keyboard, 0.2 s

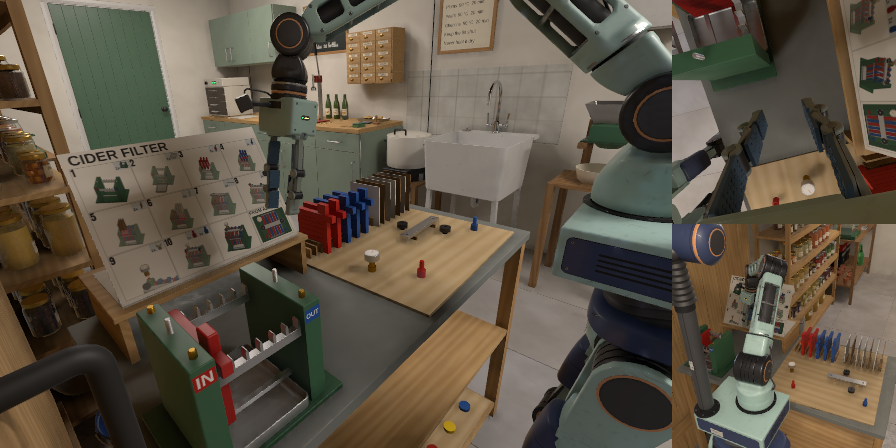R -110 213 650, -14 98 -14, -73 -1 68, 48. Base. Camera 486, -2 38 93, 100 4 0

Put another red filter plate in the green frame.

> d11 r4 w56 i1 l1
